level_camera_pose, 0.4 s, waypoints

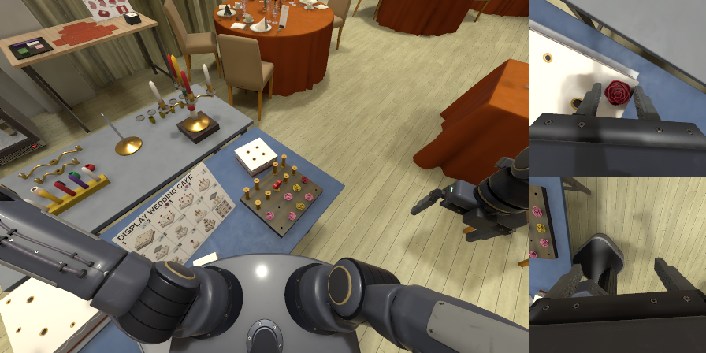R 431 447 167, 0 100 0, 84 0 -55, 110. L -703 746 185, -23 97 9, 34 -1 94, 49. Base. Head -1 56. Camera 829, 0 83 56, 100 0 0
R608612292500600500584500445110 L324687296477597509534499594049 B500500500 E500500

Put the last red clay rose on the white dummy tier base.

L325681297477597508534500594049
